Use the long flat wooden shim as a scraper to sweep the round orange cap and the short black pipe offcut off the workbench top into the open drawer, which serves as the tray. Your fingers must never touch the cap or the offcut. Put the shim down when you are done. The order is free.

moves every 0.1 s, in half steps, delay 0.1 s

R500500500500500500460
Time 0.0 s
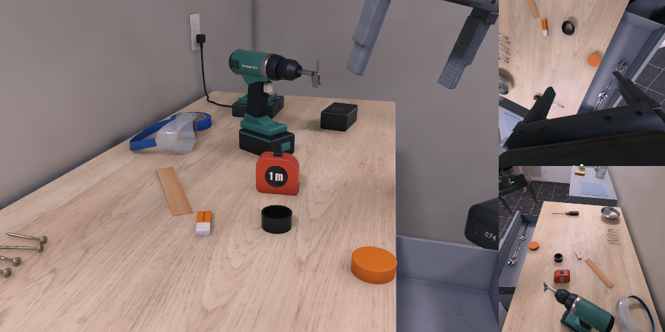C523 R542525366476596513593519532110e631460425

R495502505500500500460
R488506513500500500460
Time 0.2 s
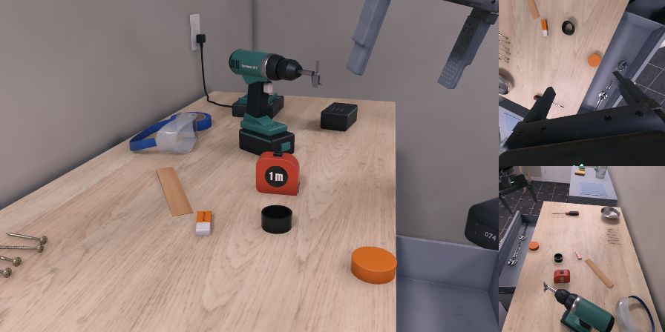C523 R542525366476596513593519532110e631460425

R475516525502500498500
R461524538504500498500
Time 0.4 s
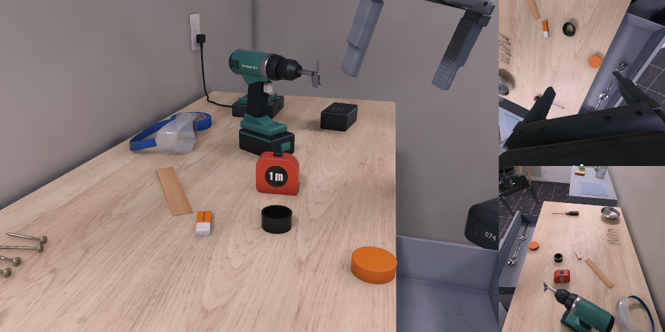C523 R540527368477596513593518532105e630461425

R448532552504500498460
R436538565504500498468
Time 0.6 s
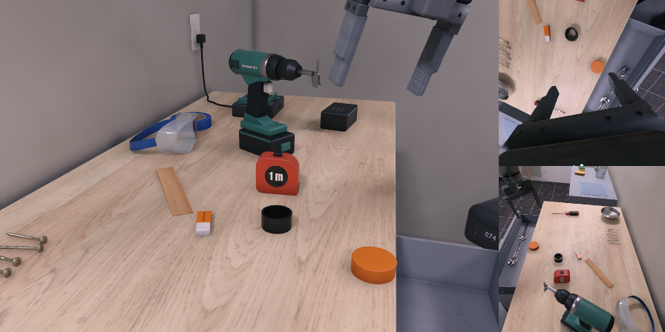C523 R534530374477596515593517533087e627461425

R429542570504500496500
R429542570506502497500
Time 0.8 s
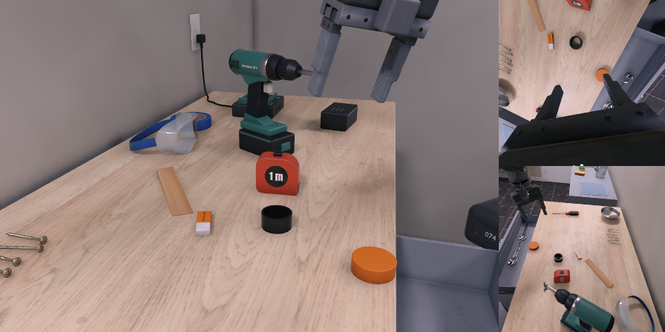C523 R526535381479596516593515533069e623462424

R429540570506502499500
R431542571506500499500
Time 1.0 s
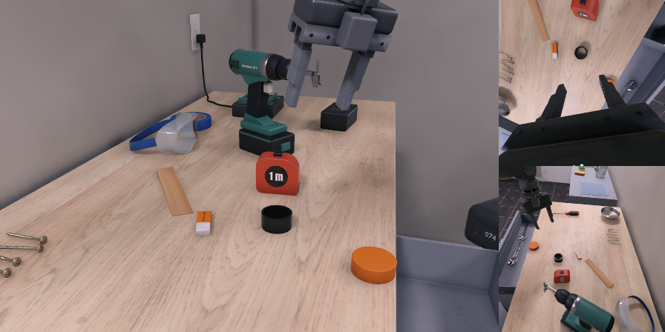C523 R519539389480596519594513532064e618464423

R431542573504500498500
R429542570504500496500
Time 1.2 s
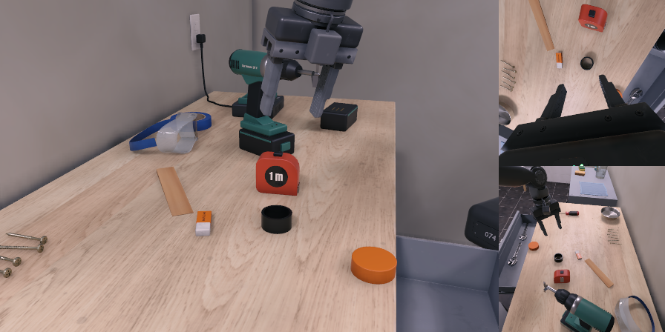C523 R511544397481596521594512533064e613466423

R429542570506500497500
R431544571506500499500
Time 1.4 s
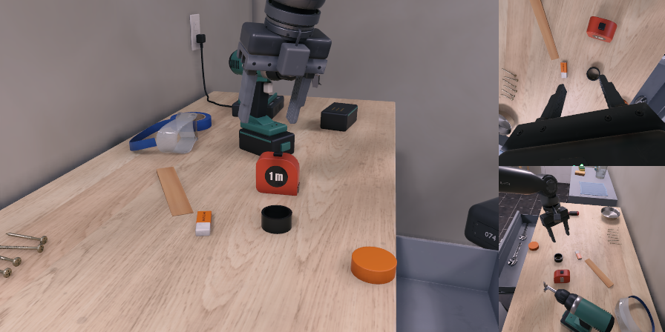C523 R503549404482596523594509533064e606468422

R431542571504500498500
R429542570504500498500
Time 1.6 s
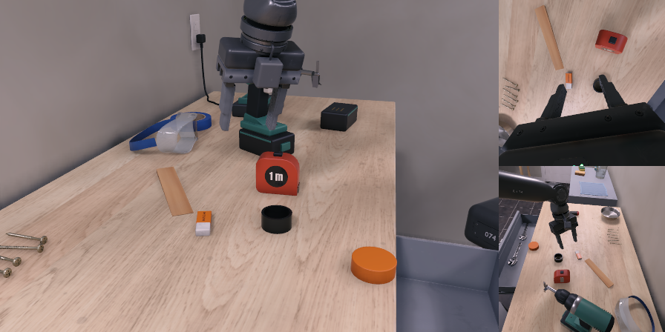C523 R496553412483596524594508533064e600472423

R429542570506500499500
R429542570506500499500
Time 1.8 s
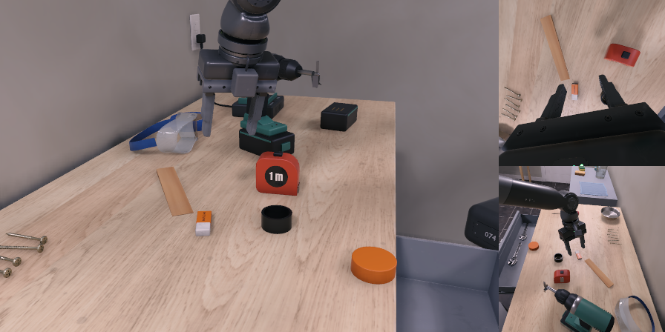C523 R488558419484595526594507533064e593476423

R429542570506502497500
R431542571
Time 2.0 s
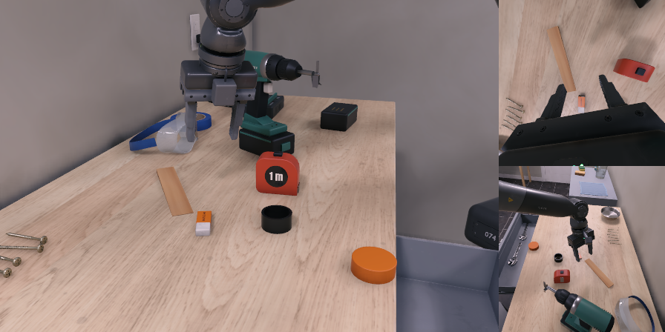C523 R480563427485595528594505533064e585481424

R432542569504500498500
R432542567506500499500
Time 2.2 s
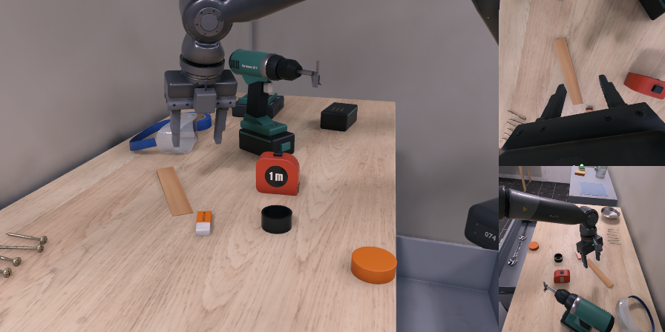C523 R473567435486595530594503533064e578486426

R439546561506500499500
R445546556504500498500
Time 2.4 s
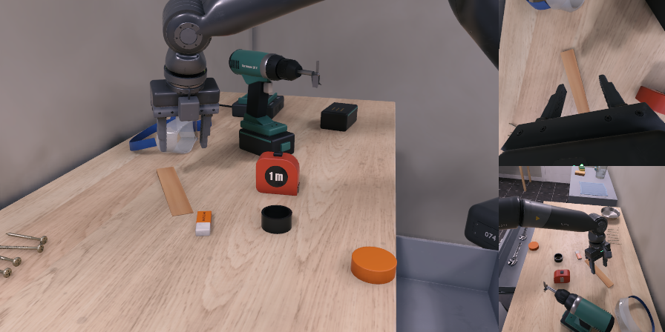C523 R466572441487594532594502533064e571493428

R456544545504500498500
R468542531
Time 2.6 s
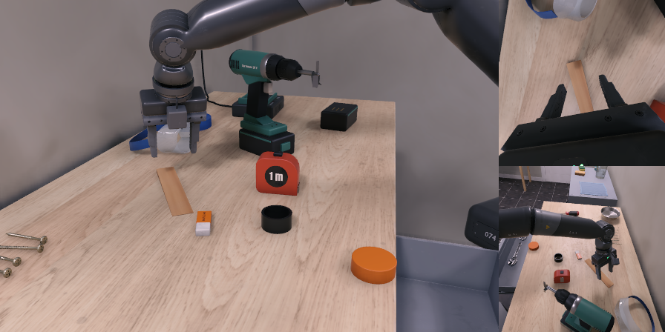C523 R461577447488594533595500533064e566499430

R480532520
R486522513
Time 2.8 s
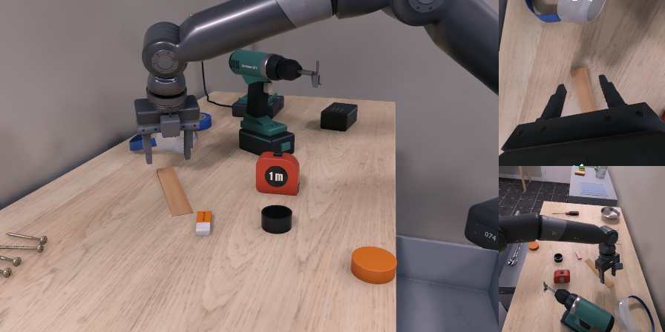C523 R459581449488593534595500533064e563502431

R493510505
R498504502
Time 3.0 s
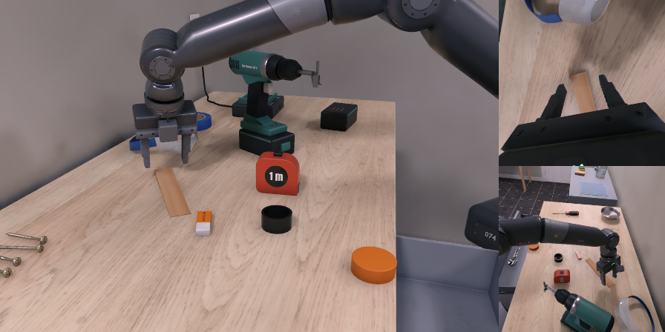C523 R458583450488593534595500533064e562504431

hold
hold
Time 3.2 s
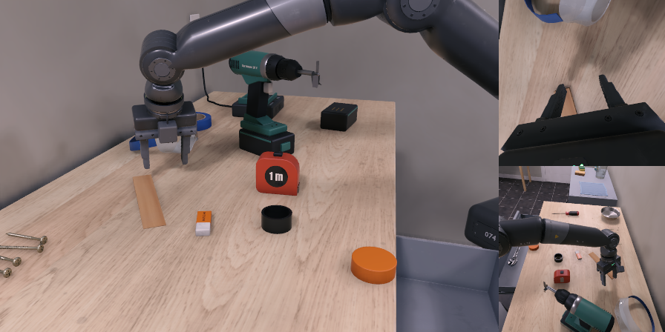C523 R458583450488593534595500533064e562504431

R500498500
R495498495
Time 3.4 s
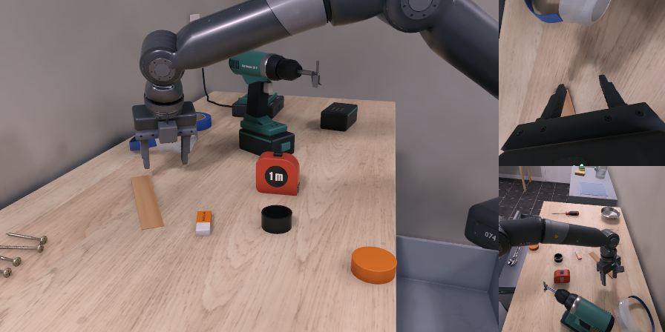C523 R458583450488593534595500533064e562504431

R489498489
R478500477
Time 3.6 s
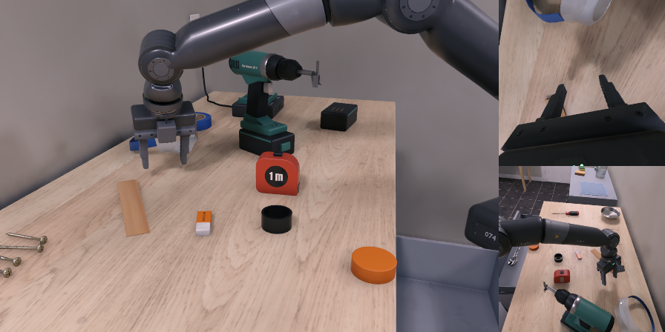C523 R457582449488593534595501533064e562505431

R471500468
R468500464
